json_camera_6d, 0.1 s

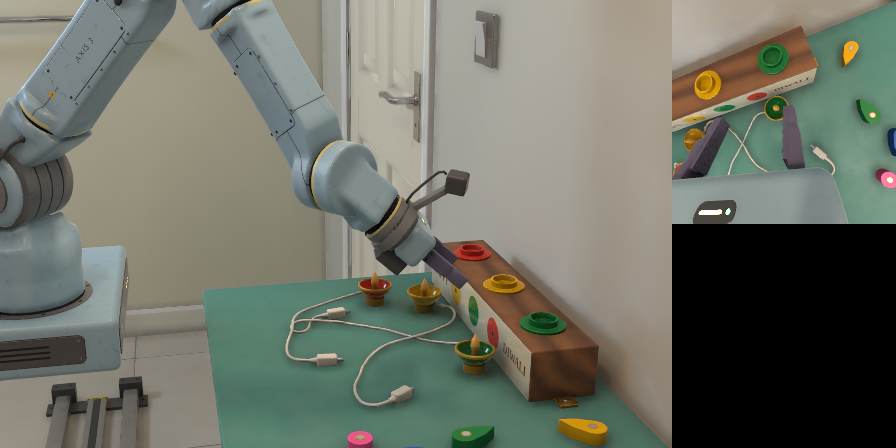R 145 63 1077, 76 61 22, 3 30 -95, 67. Camera 533, -1 -95 -31
{"arm": {"position": [0.145, 0.063, 1.077], "rotation": [0.652, -0.729, -0.210, 0.033, 0.304, -0.952], "gripper": 0.067}}

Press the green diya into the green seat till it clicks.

{"arm": {"position": [0.159, 0.070, 1.082], "rotation": [0.625, -0.748, -0.222, 0.024, 0.303, -0.953], "gripper": 0.067}}
